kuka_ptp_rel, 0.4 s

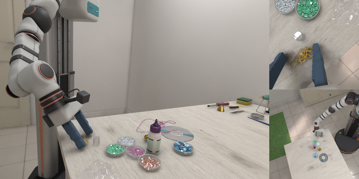R joints 0 39 27 -72 43 -101, 347 -458 16, 52 15 -84, 27 -96 0, 69. Torso joints 886. Camera 583 -837 268, -24 95 -21, 96 26 8

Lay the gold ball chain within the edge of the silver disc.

PTP_REL {A1 -0.28, A2 0.04, A3 0.60, A4 -0.53, A5 -0.39, A6 0.91}
GRIP(0.0)
